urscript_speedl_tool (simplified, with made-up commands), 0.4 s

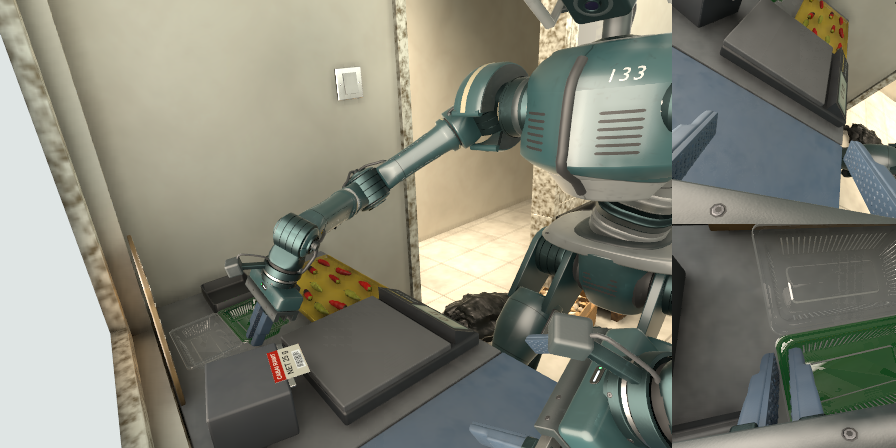R -195 400 596, -49 87 -3, -55 -28 79, 11. L 149 307 320, -41 52 75, 72 -32 61, 110. Base. Camera 438, -4 32 95, 99 12 0

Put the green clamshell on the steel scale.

right: speedl(in_tool([0.050, 0.010, -0.168, 0.00, 0.00, 0.00]), a=5)
right: rq_move(236)
left: speedl(in_tool([0.000, 0.000, 0.000, 0.00, 0.00, 0.00]), a=5)
left: rq_move(0)
set_base([0.000, 0.000, 0.000])
